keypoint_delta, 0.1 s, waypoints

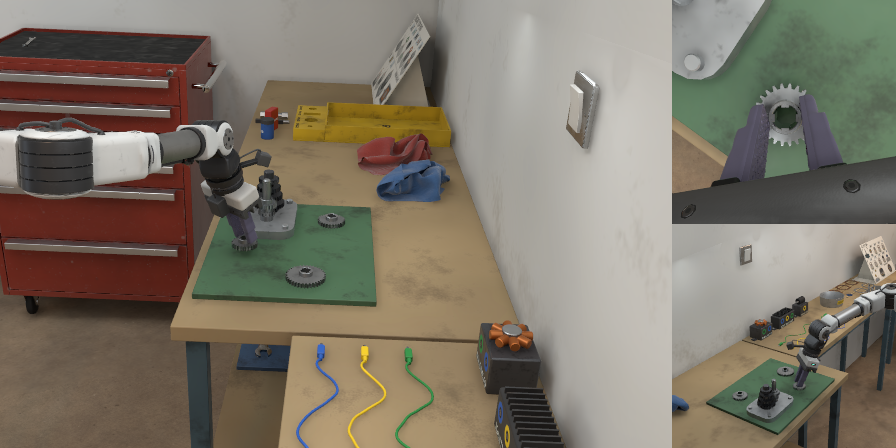R -152 643 1326, 23 94 25, 74 0 -67, 26. Camera 699, 2 42 91, 100 -4 0

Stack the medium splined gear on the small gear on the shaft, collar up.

R503478509519500483481500518
